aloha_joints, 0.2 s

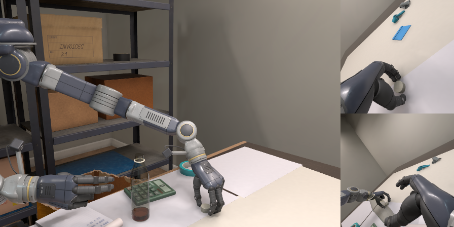R joints -10 27 -50 70 -24 -3 117, 476 262 164, -1 97 -24, 98 6 20, 83, tips 15 -2 124, 23 96 125, 6 97 125, -10 40 66, -21 39 59. L joints 54 66 -76 20 101 -46 -56, 588 561 15, 0 0 -100, -100 9 0, 40, tips 15 -19 124, 24 -74 125, 6 -74 125, -10 -41 61, -21 -39 55. Torso joints 600. Camera 1083 -56 499, -71 67 -24, 68 73 0
[0.939, 1.146, -1.334, 0.341, 1.765, -0.798, -0.986, 0.42, 0.015, -0.019, 0.124, 0.024, -0.074, 0.125, 0.006, -0.074, 0.125, -0.010, -0.041, 0.061, -0.021, -0.039, 0.055, -0.172, 0.474, -0.878, 1.220, -0.425, -0.047, 2.047, 0.87, 0.015, -0.002, 0.124, 0.023, 0.096, 0.125, 0.006, 0.097, 0.125, -0.010, 0.040, 0.066, -0.021, 0.039, 0.059, 0.600]

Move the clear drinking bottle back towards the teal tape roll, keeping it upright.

[0.952, 1.151, -1.341, 0.366, 1.755, -0.801, -0.964, 0.43, 0.015, -0.019, 0.124, 0.024, -0.075, 0.126, 0.006, -0.075, 0.125, -0.010, -0.040, 0.066, -0.021, -0.039, 0.058, -0.173, 0.474, -0.878, 1.220, -0.425, -0.047, 2.047, 0.87, 0.016, -0.003, 0.124, 0.023, 0.096, 0.125, 0.006, 0.097, 0.125, -0.010, 0.040, 0.066, -0.021, 0.039, 0.059, 0.600]
